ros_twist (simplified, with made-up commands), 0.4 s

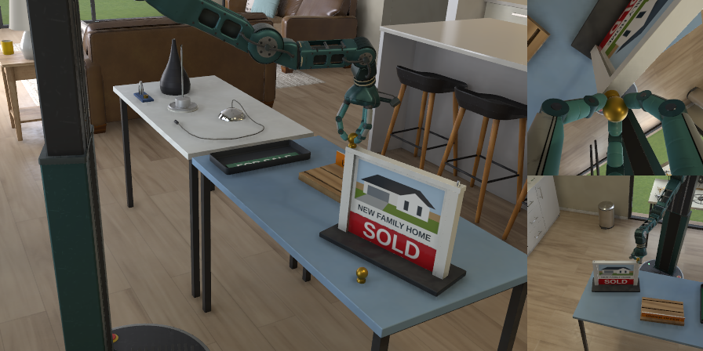R 650 3 313, -20 -18 -96, -71 -65 27, 24, tips 0 -20 151, 18 10 151, -18 10 151. Base. Camera 101 -1467 890, 18 89 -41, 98 -18 3

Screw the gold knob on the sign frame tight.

twist: {linear: {x: 0.003, y: -0.001, z: 0.005}, angular: {x: -0.01, y: 0.01, z: -0.32}}
gripper: {position: 0.009}
thumb: {thumb_x: 0.000, thumb_y: 0.002, thumb_z: -0.003}
index: {index_x: -0.003, index_y: 0.000, index_z: -0.003}
middle: {middle_x: 0.002, middle_y: -0.002, middle_z: -0.003}
cmd_vel: {linear: {x: 0.000, y: 0.000}, angular: {z: 0.000}}
